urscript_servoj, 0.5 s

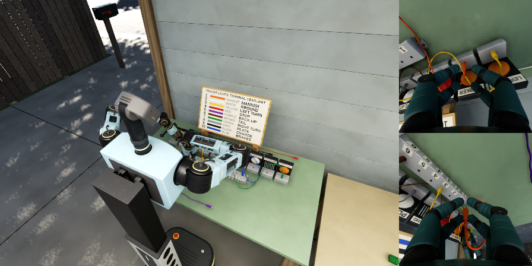R joints 69 19 -95 107 -126 72 131, 402 54 165, 23 22 -95, -78 63 -4, 4, tips 19 -10 131, 19 10 131, -19 11 131, -19 -11 131. L joints 85 52 -114 92 -105 45 113, 550 258 130, 31 -10 -94, 42 91 4, 19, tips 19 18 131, 19 -18 131, -19 -17 131, -19 18 131. Torso joints 820. Base. Camera -316 -518 1154, 63 42 -66, 49 -87 -9
servoj([1.2073, 0.3279, -1.6503, 1.8627, -2.2019, 1.2633, 2.2894]) # right
rq_move(246) # right
set_thumb([0.019, -0.010, 0.131]) # right
set_index([0.019, 0.010, 0.131]) # right
set_middle([-0.019, 0.011, 0.131]) # right
set_ring([-0.019, -0.011, 0.131]) # right
servoj([1.4903, 0.9091, -1.9899, 1.6021, -1.8302, 0.7868, 1.9687]) # left
rq_move(211) # left
set_thumb([0.019, 0.018, 0.131]) # left
set_index([0.019, -0.018, 0.131]) # left
set_middle([-0.019, -0.017, 0.131]) # left
set_ring([-0.019, 0.018, 0.131]) # left
set_torso([0.820])
set_base([0.000, 0.000, 0.0000])

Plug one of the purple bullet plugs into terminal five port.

servoj([1.1214, 0.0493, -1.6362, 1.3285, -2.2580, 1.1761, 2.4000]) # right
set_thumb([0.019, -0.010, 0.132]) # right
set_index([0.019, 0.010, 0.132]) # right
set_middle([-0.019, -0.024, 0.108]) # right
set_ring([-0.019, 0.024, 0.109]) # right
servoj([1.6652, 1.2572, -2.0054, 1.9368, -1.6889, 0.9945, 1.5715]) # left
rq_move(212) # left
set_index([0.019, -0.017, 0.131]) # left
set_middle([-0.019, -0.018, 0.131]) # left
set_torso([0.821])
set_base([0.000, 0.000, -0.0002])
